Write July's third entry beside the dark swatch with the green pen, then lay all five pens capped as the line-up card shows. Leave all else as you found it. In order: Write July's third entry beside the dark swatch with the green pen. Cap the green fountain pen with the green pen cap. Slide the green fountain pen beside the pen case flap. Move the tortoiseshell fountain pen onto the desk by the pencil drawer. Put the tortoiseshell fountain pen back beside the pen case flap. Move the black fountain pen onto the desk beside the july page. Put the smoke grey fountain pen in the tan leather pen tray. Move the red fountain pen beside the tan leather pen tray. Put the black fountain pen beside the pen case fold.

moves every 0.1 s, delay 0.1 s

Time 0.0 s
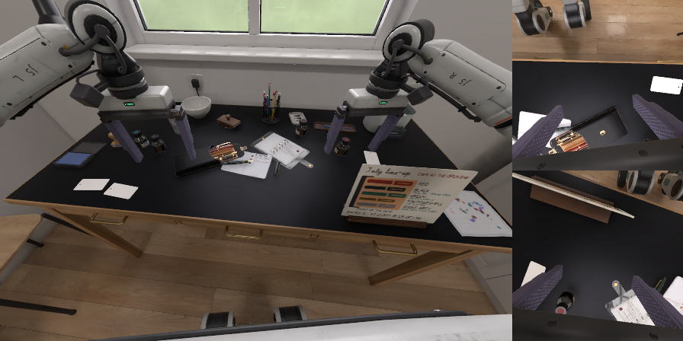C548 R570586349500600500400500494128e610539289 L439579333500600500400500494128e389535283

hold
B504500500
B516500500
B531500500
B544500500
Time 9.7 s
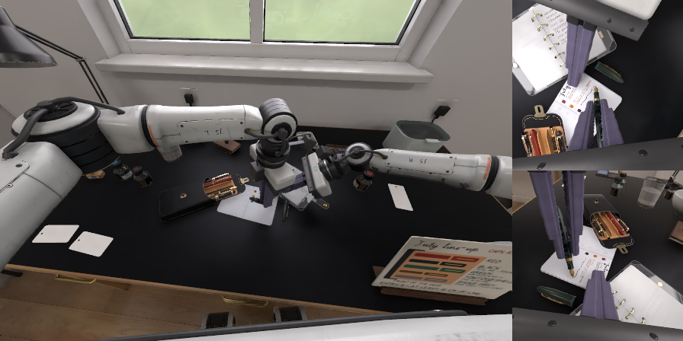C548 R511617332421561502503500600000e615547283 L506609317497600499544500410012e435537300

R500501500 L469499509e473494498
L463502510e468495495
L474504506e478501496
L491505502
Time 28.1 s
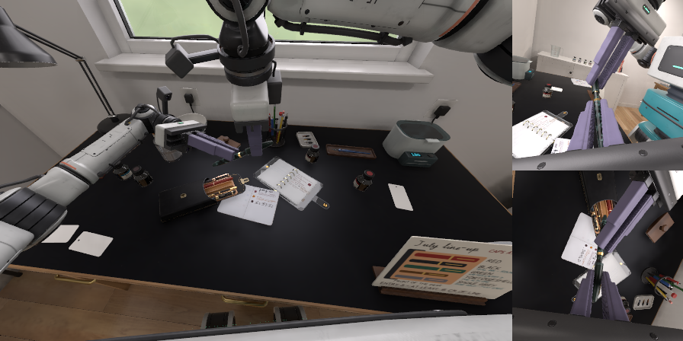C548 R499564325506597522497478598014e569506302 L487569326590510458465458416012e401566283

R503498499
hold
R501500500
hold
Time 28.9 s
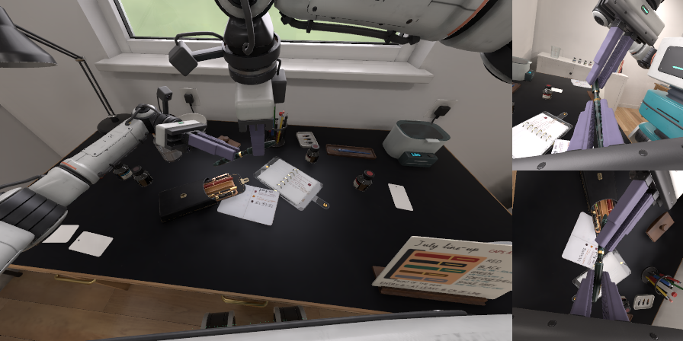C548 R500563325506597522497478598014e571506301 L487569326590510458465458416012e401566283

R496502500
R497502500
hold
R499501500
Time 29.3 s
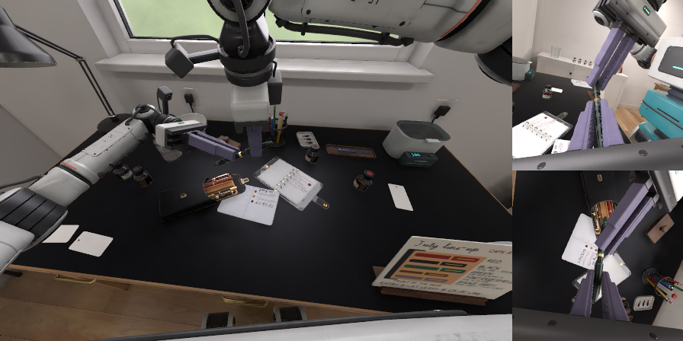C548 R499564325506597522497478598014e569506302 L487569326590510458465458416012e401566283

hold
R500500500
R500500500
R497502501
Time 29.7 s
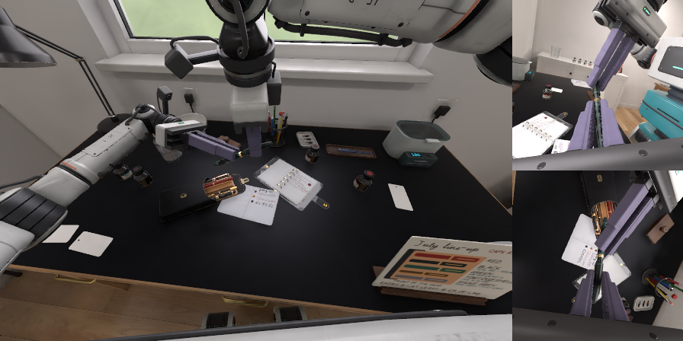C548 R499564325506597522497478598014e569507302 L487569326590510458465458416012e401566283

R493504501
R493504500
R495503500
R497502500
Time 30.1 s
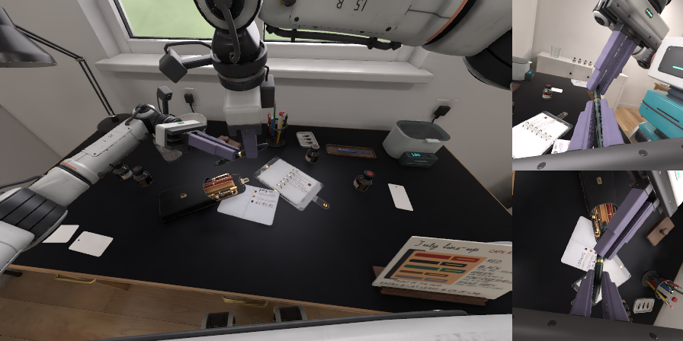C548 R496566325506597522497478598014e567507302 L487569326590510458465458416012e401566283

hold
hold
hold
R500500500500500500514
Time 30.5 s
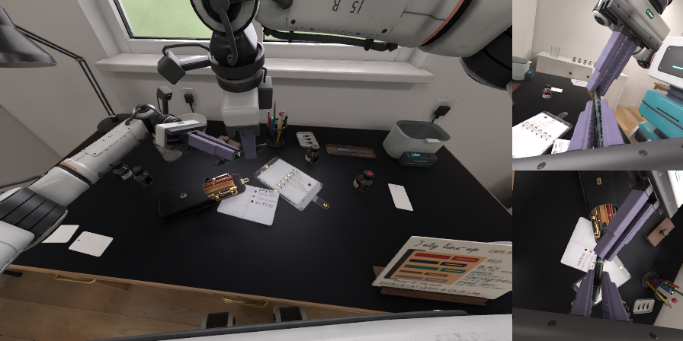C548 R496566325506597522497478598014e566507302 L487569326590510458465458416012e401566284

hold
hold
hold
hold
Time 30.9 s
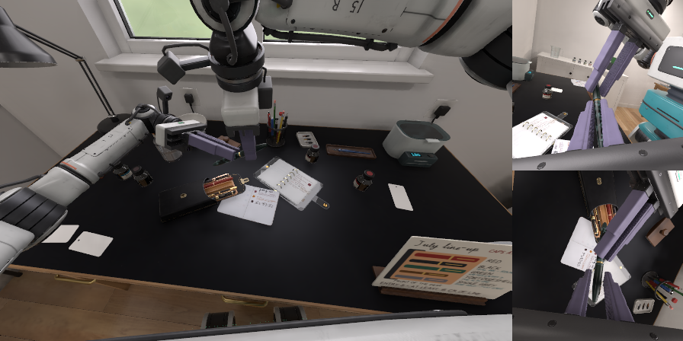C548 R496566325506597522497478598028e566507302 L487569326590510458465458416012e401566284

hold
R499501501502496509500
R497502502505489525500
R497501502508482534500
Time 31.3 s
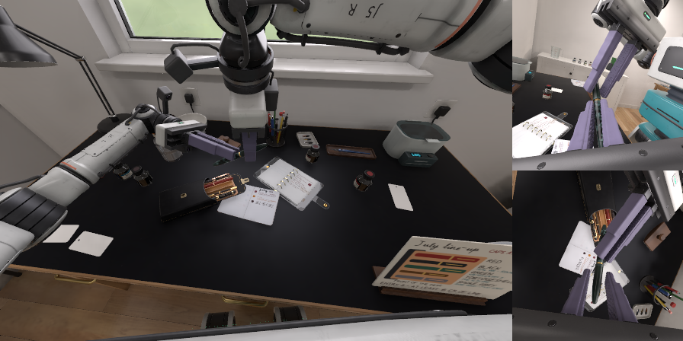C548 R495566325494597524495475597028e570508302 L487569326590509458465458416012e402566283

R496500500512476534500
R495499500516472530500e571546470
R496499500518469525500
R497499500520469519500
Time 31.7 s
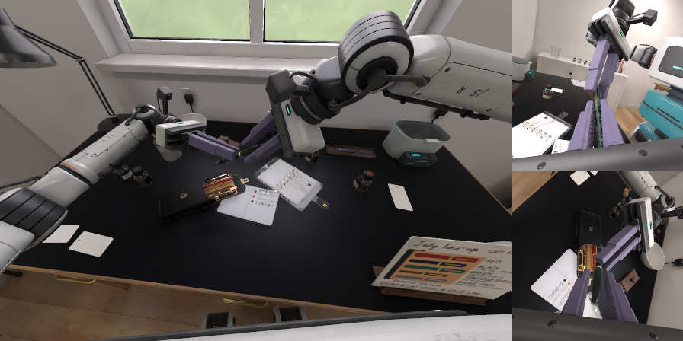C548 R493567325440575528476450583028e603527294 L487569326590510458465458416012e401566283

R498500500521470513500
R498500500522470508500e510529488
R499500500526469504500
R499500500530470501482
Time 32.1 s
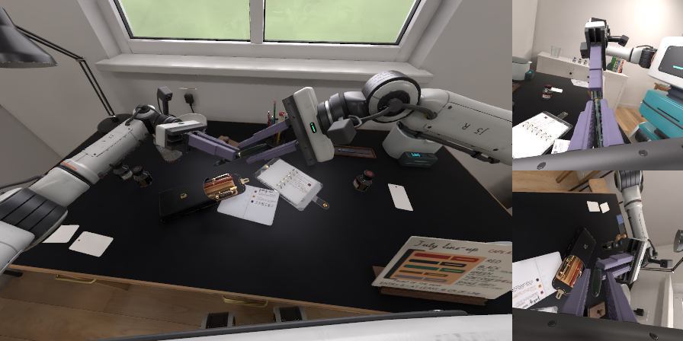C548 R493567325418555515456422545028e615542284 L487569326590510458465458416012e401566283

R499500500521481500500
R499500499508493499500
R500500499
R500500499500500500500
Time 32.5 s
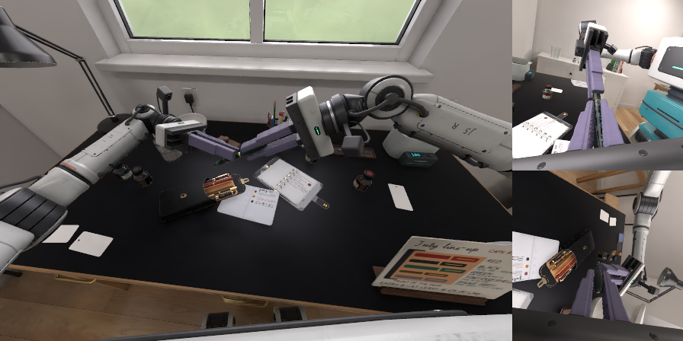C548 R492566325415552509449415514015e614547284 L487569326590509458465458416012e401566283

R499501500
R498501500497501500495
R498501500482510502500 L500500500504497500500
R499501500465521504500 L501500500509494499500
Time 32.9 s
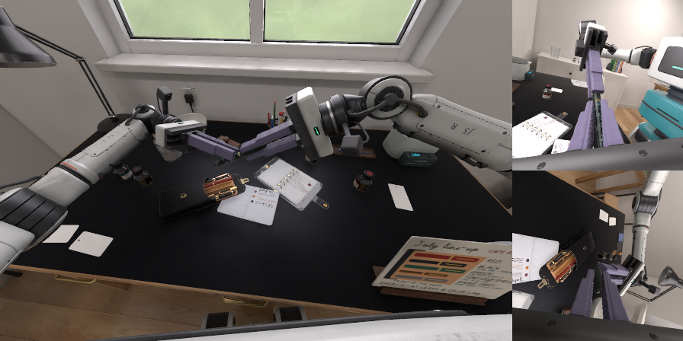C548 R492567325415552509450415520014e614547284 L487569326590510458466459416012e401566283

R499500499457526504500 L501499499511494499500
R498500499455528504500 L501499499511494499500
R498501500455528504500 L501500499511493499500
R498500500455527504500 L501500500511493499500
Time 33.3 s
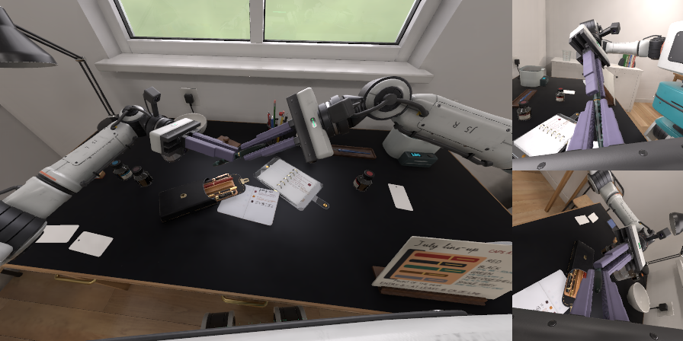C548 R492567325415552509477448582014e615545284 L487569326594514470474474407012e395567278

R499500500455528504500 L501500500511494499500
R499500500455528505500 L501500499511494499500
R499501500455528505500e501489500 L501500499511493499500
R498500500455528504500 L501500499511494499500
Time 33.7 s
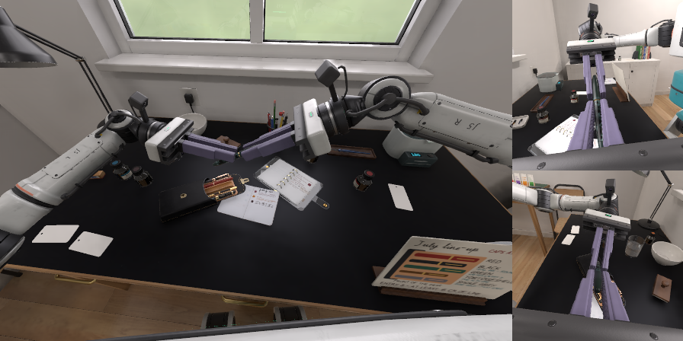C548 R492567325415552508518513598014e615542284 L487569326597517483485491402012e389569272

R499500500455528504500 L501500499511494499500
R499500500455528504500 L502500499511494499500
R499500500455528504500 L501500499511494499500
R498500500455528504500 L501500499511494498500
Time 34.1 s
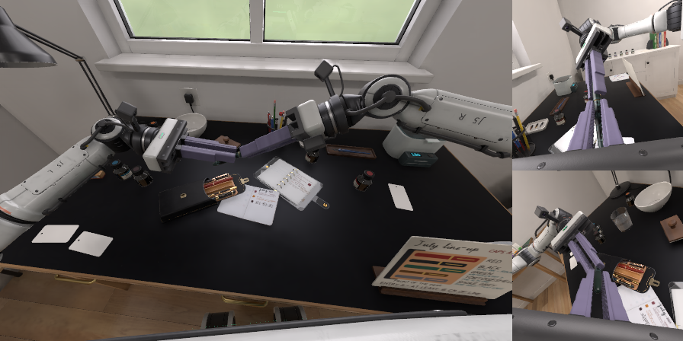C548 R492567325415552508548571552014e615538284 L487569326599517496495508400012e384570265

R499501500455528504500 L501500499510494499500
R499501501455528504500e500487500 L501500499510494499500
R499501501455528504500 L501500499511494499500
R499501500455528504500 L501500499511494499500
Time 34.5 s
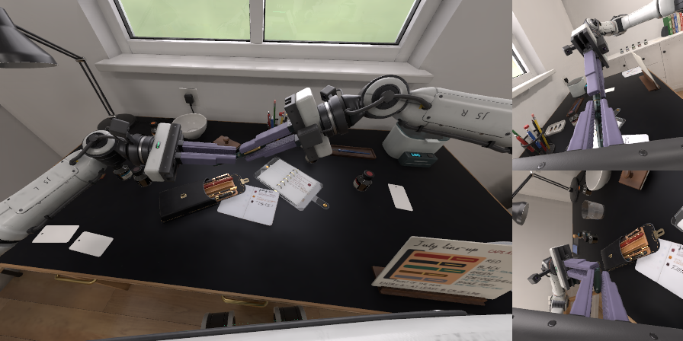C548 R492567325415552508548584474014e615534284 L487569326599514509505525403012e380572258

R499501500455529504500 L501500499511494499500
R499501500455528504500 L501499499511494498500
R499501500456527504500e497482500 L501499499511494498500
R499501500455528504500 L501500500511494499500
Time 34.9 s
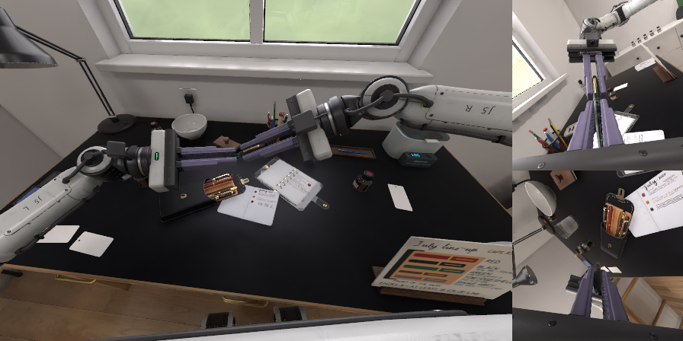C548 R492567325415551508518544412014e615529284 L487570325597510521516541410012e378575251

R499501500455528504500 L501499500511494499500
R499501500455527504500 L501499500510493498500
R499502500455527504500 L501500500511493498500
R498502499457526504500e492475500 L500500500511494499500
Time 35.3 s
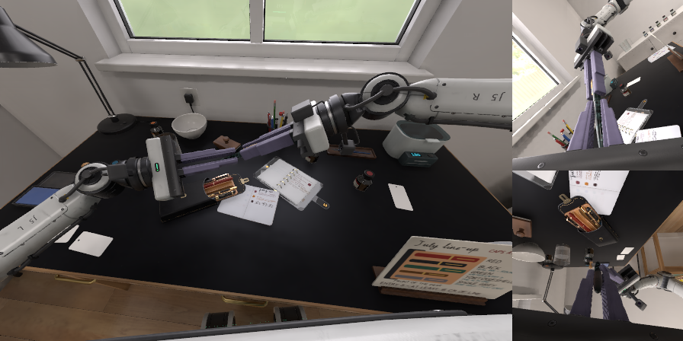C548 R492567325415552508477477405015e614521283 L487569325594504533526555420012e377577245

R499501499472517502500 L500499500507496499500
R500501500490507500500
L501500501
hold
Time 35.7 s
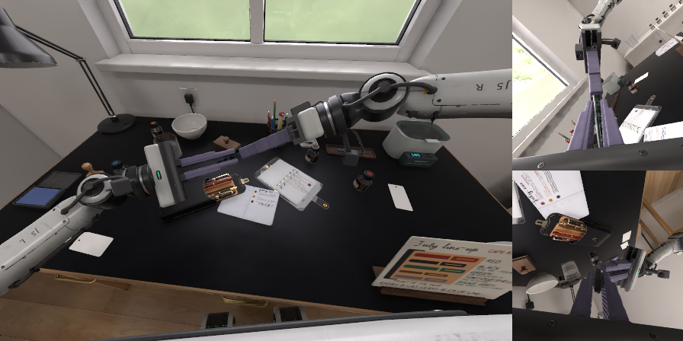C548 R491567325415552509460448425014e612514283 L487569325593500537529561426012e378580241

R499501500500500500514
hold
hold
hold
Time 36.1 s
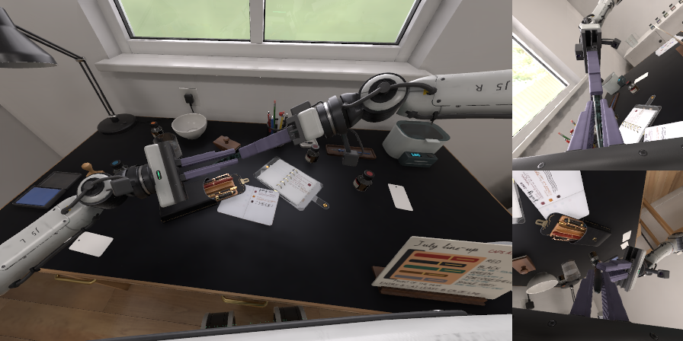C548 R491567325415552509460448425014e612514283 L487569325593500537529561426012e378580242

hold
hold
R500499500500499499500
R501499499500491494500 L500499500500500505500
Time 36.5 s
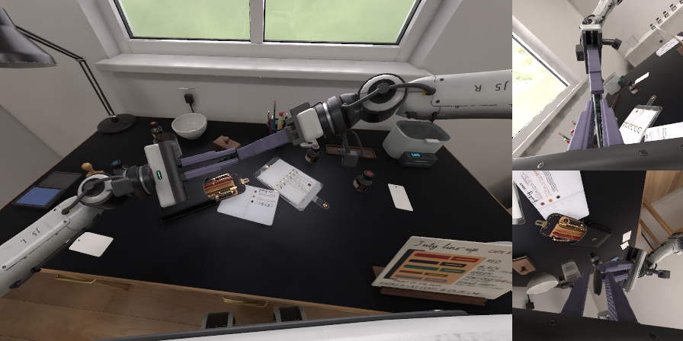C548 R491567325415552509460448425028e612514283 L487569325593500537530561427012e378581242

R503498499501482487500 L499497500501500510500
R504498499503477481500 L498496500501500513500
R505498498506475477500 L498495500501500514500
R507498498508476473500 L497495500502500515500e489465515
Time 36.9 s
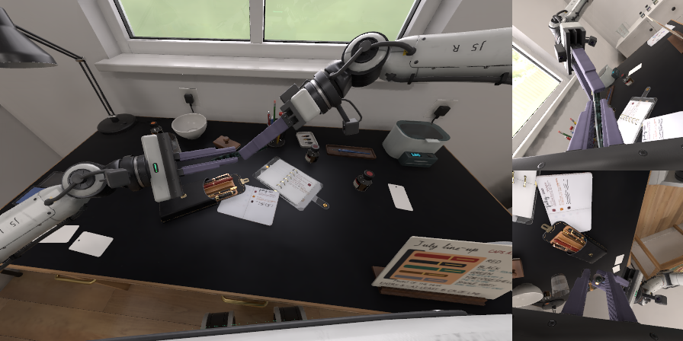C548 R493567325429570489472458413028e604510288 L487568325592514538520566427012e374571245

R508499499511479470500 L498495500502501516500
R507500500513483469500 L498494500501500516500
R508500500514488470500 L499494500501500516500
R508501501513493473500 L499495500501500514500
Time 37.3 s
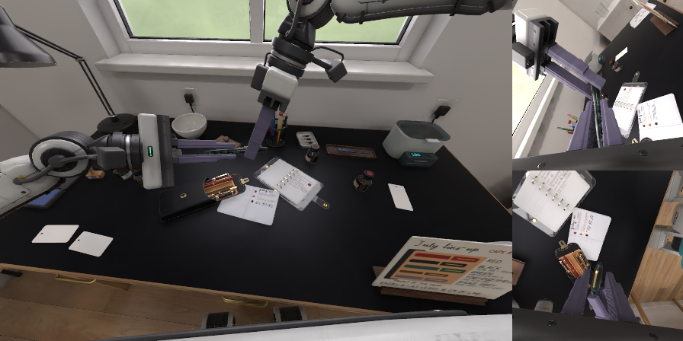C548 R496566324472595487487483402028e581495293 L486565325586534538503571429012e371558252

R506501501511497477472 L500496500501500511500
R503500501507499486500 L500497500501500507500
R501500500503499495500
hold
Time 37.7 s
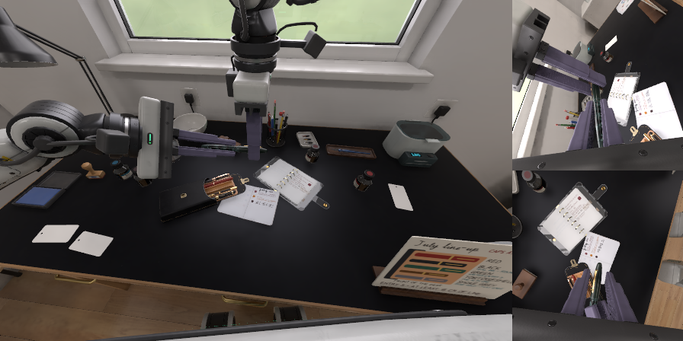C548 R498566325500600500489500401028e564485290 L486564325580546538493571430012e372553258

R500500500500500500500
hold
hold
R500500500
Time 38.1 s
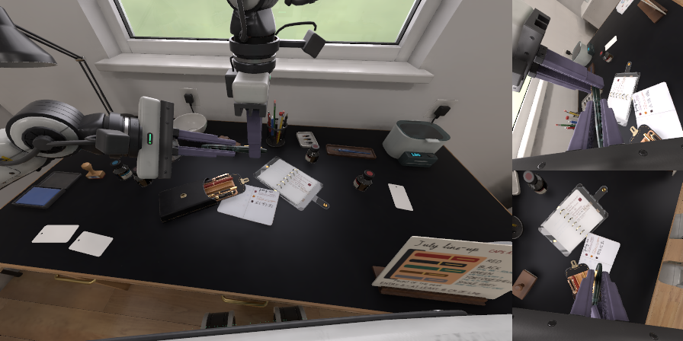C548 R498566325500600500490500401014e563485289 L486564325580546538493571430012e372553258

hold
hold
L500500500500500500516
hold
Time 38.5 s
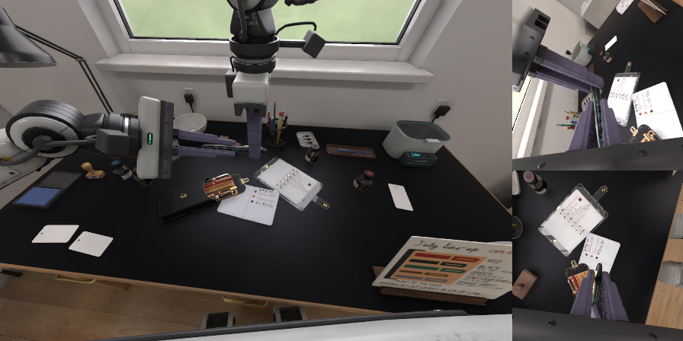C548 R498566325500600500490500401014e563485289 L486564325580546538493571430012e372553258

hold
hold
hold
hold
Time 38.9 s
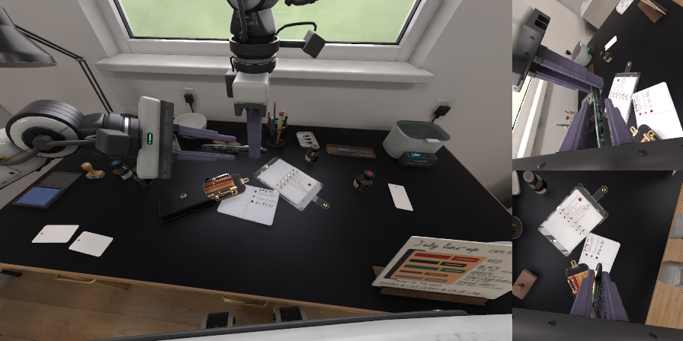C548 R498566325500600500490500401014e563485289 L486564325580546538493571430028e372553258

L497498498
L489494495
R503505502500498500500 L482490491
R510515507500494500500 L477487489
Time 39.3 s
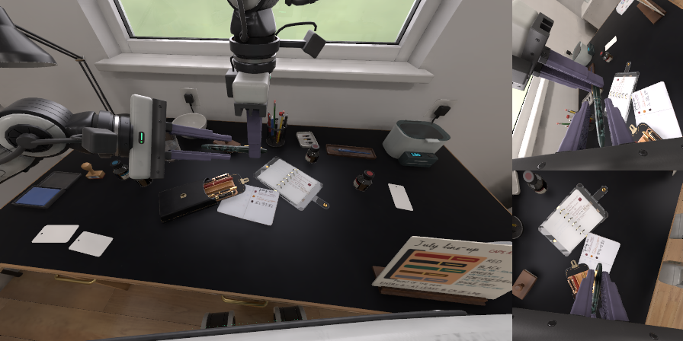C548 R498566325500600500490500400014e563485289 L482562324580546539493571430028e371552256

R509527514500491500500 L475492491497498501472
R498538522500488500500 L475505497491494503500
R487546526500486500500 L472517502485490505500
R481550528501485500500 L467524504480487506500
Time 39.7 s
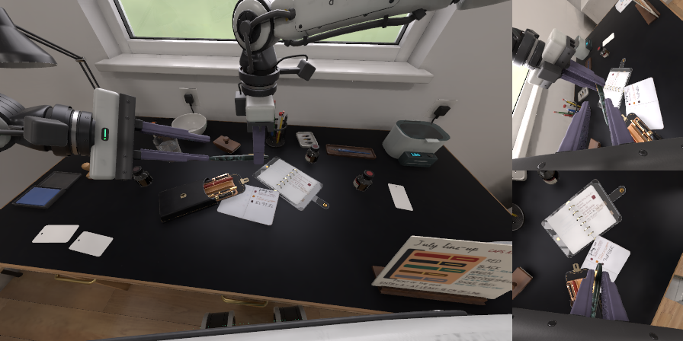C548 R499580332500600499506499400014e563492295 L471561321576552539495564424028e366548247

R479550527501484500500 L463527504477485506500
R479549524501485500500 L461529504475484506500
R482546519501486500500 L460529504475484505500
R487541513502488501500 L462528504476485503500
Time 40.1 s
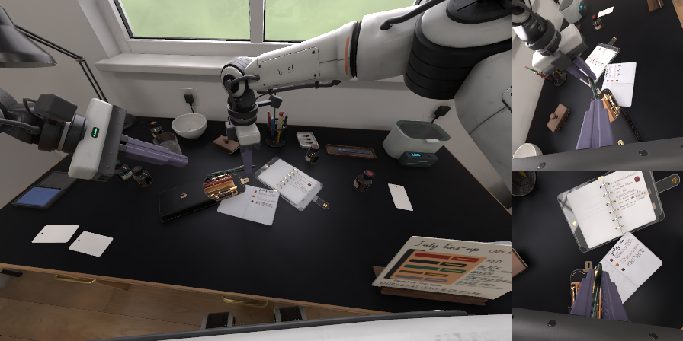C548 R491602343501600499529498404014e551510303 L455573323562571533511533406000e365545246

R492534508502492501500 L465525503478486502500
R496526503501496500500 L471521502481488501500
R495518500 L479515502486492501500
R491510497 L490507501
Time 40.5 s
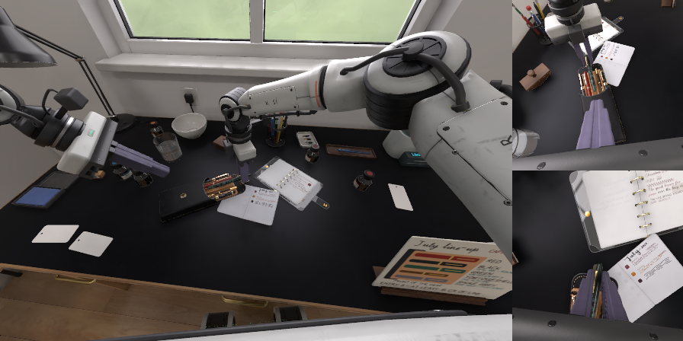C548 R488616346501600500539500408014e545521305 L440584324555581520530503405000e366546247

R490504496 L498502500499499500500e499496499
R492501496
R496501498500500500510
R499501500500500500508
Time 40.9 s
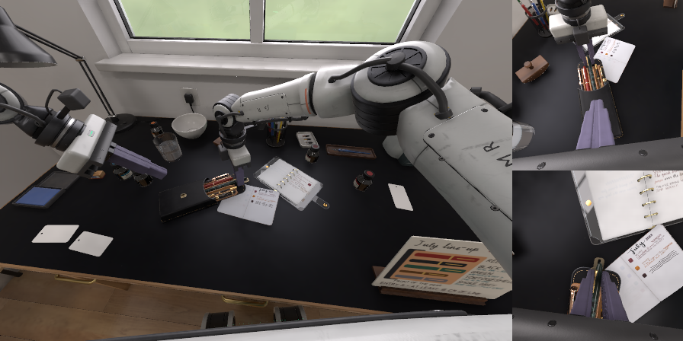C548 R484618344501600501539500408014e542523305 L439585324555581518531500405000e366545248

R500500500
hold
R505497502
R516491507
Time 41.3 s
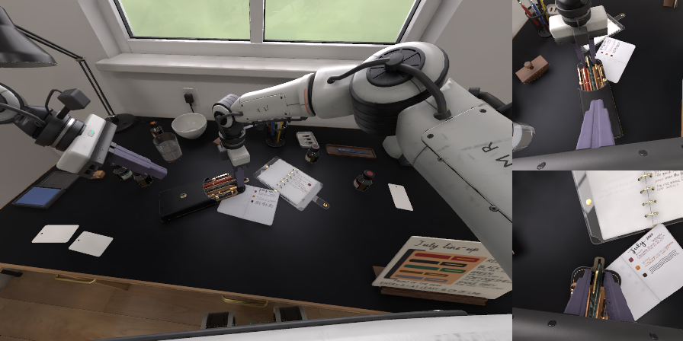C548 R484618344501600501539500408022e541523305 L439585324555581518531500405000e366545248

R525489510
R526493511e518492502
R518500511e510498501
R503505513
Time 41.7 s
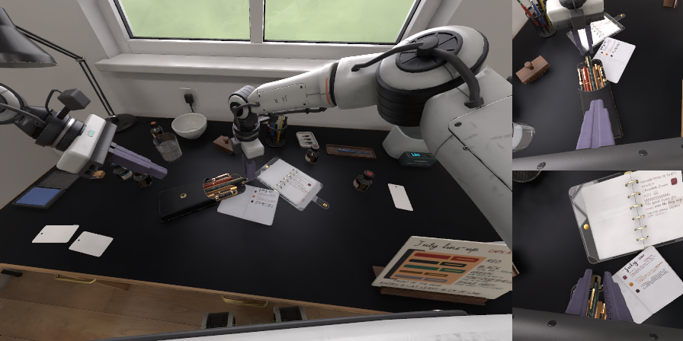C548 R494615349501600501539500408022e548520306 L439585324555581518531500405000e366545248

R490508509
R480506499
R475503491
R473501489
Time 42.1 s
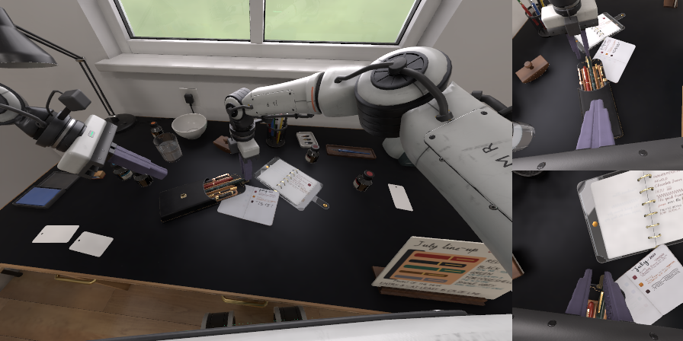C548 R489618351501600500539500408022e544525306 L439585324555582518531500405000e366545247

R477500491
R486500494e494507499
R494500497
hold
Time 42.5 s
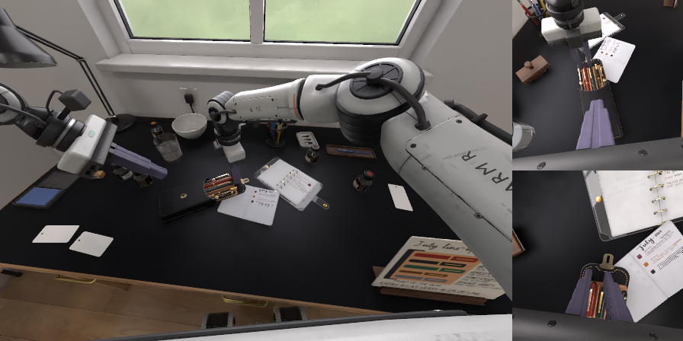C548 R481618347501600500539500408022e537527304 L439585324555582518531500405000e366545248

R499500500
hold
hold
hold
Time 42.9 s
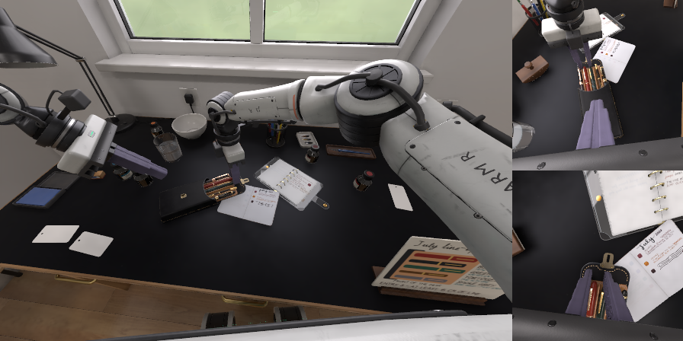C548 R480618347501600501539500408022e537527304 L439585324555581518531500405000e366545247

R504494502500500500493
R507489502
R509490495
R511495486
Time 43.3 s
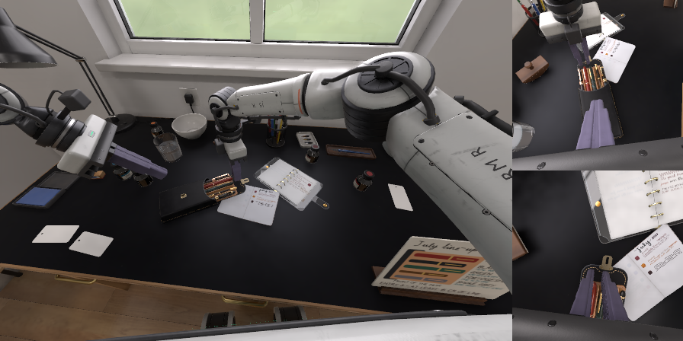C548 R482615347501600501539500408015e539526305 L439585324555581518531500405000e366545247

R512496484
R511497485
R506498490
hold
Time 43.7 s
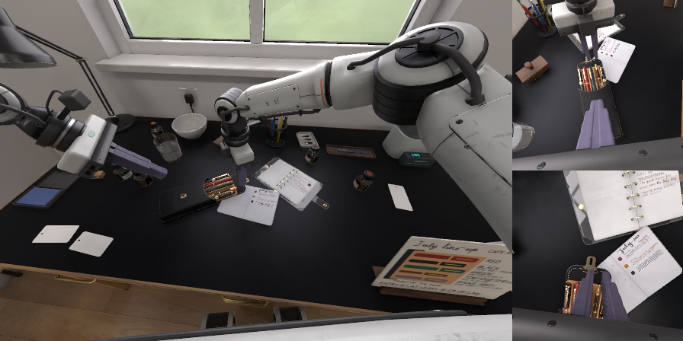C548 R487613341501600501539501408015e547519305 L439585324555581518531500405000e366545248

hold
R500501500
hold
hold
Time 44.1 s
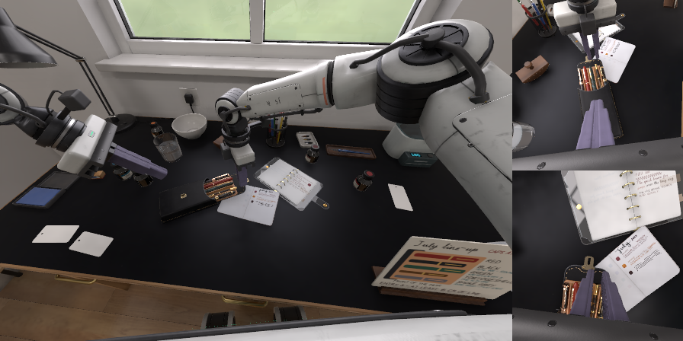C548 R487613340501600501539500408015e547519305 L439585324555581518531500405000e366545247

R499507498
R497513496
R493511496500500501500
R490506496
